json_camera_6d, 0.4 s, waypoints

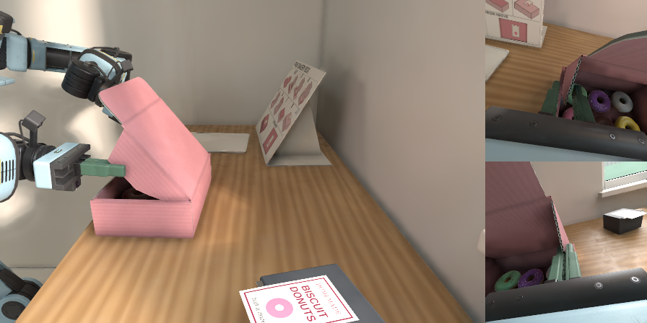R -220 14 627, 100 9 2, -1 34 -94, 2. L -206 -91 865, 86 50 14, -5 35 -93, 22. Base. Camera 368, 0 -94 -35
{"right": {"position": [-0.220, 0.014, 0.627], "rotation": [0.086, -0.936, -0.342, -0.013, 0.342, -0.940], "gripper": 0.002}, "left": {"position": [-0.206, -0.091, 0.865], "rotation": [0.516, -0.792, -0.326, -0.049, 0.353, -0.934], "gripper": 0.022}, "base": [0.000, 0.000, 0.000]}

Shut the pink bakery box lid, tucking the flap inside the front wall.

{"right": {"position": [-0.220, 0.015, 0.627], "rotation": [0.095, -0.932, -0.350, -0.010, 0.351, -0.936], "gripper": 0.000}, "left": {"position": [-0.238, -0.100, 0.871], "rotation": [0.690, -0.658, -0.301, -0.075, 0.349, -0.934], "gripper": 0.022}, "base": [0.000, 0.000, 0.000]}
